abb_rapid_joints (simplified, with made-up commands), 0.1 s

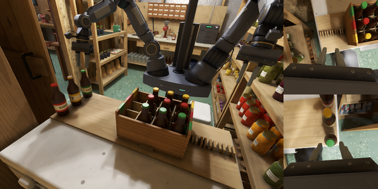R joints 75 16 46 94 -25 53 -24, 411 -500 218, 26 0 -97, -1 -100 0, 48. L joints -13 -2 -13 110 -17 53 -12, 422 268 296, 33 -9 -94, -27 -96 0, 23. Torso joints 582. Base. Camera 979 64 500, -80 -28 -53, -36 93 5
T_ROB_R: MoveAbsJ [75.4,16.0,46.2,94.1,-24.7,52.8,-23.8], v10, fine, tool0;
T_ROB_R: g_MoveTo 48.5;
T_ROB_L: MoveAbsJ [-12.5,-1.5,-13.5,109.8,-17.1,53.0,-11.9], v10, fine, tool0;
T_ROB_L: g_MoveTo 23.3;
Set_torso [581.6];
Set_base [0.0,0.0,0.0];

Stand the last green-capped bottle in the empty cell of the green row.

T_ROB_R: MoveAbsJ [74.2,17.2,45.7,93.9,-26.0,52.3,-22.6], v50, fine, tool0;
Set_base [0.0,0.1,0.0];
